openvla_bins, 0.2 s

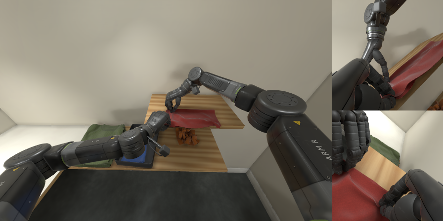R 33 -2 623, -6 81 58, -100 -9 3, 0, tips 14 39 124, 22 49 125, 4 51 125, -12 47 121, -28 49 110. L 11 64 532, 34 27 90, -37 92 -13, 0, tips 13 -36 124, 18 -49 125, 4 -50 125, -12 -47 122, -27 -54 108. Base. Head 0 35. Camera 707, 0 -81 -58

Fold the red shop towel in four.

128 121 123 128 127 130 0 128 128 128 128 128 128 128 128 128 128 128 128 128 128 128 129 120 123 126 127 130 0 128 128 128 128 128 128 128 128 128 128 128 128 128 128 128 128 128 128 128 128
